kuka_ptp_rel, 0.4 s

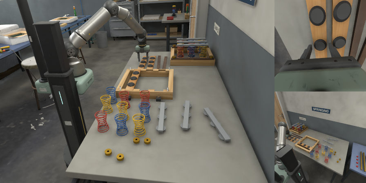R joints 53 50 16 85 -17 47 -30, 480 -402 32, 0 0 -100, -1 -100 0, 59. Torso joints 490. Base. Camera -1129 -676 628, 86 18 -48, 18 -98 -6

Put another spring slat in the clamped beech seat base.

PTP_REL {A1 -0.14, A2 0.83, A3 -0.27, A4 -0.01, A5 -0.17, A6 -0.84, A7 0.08}
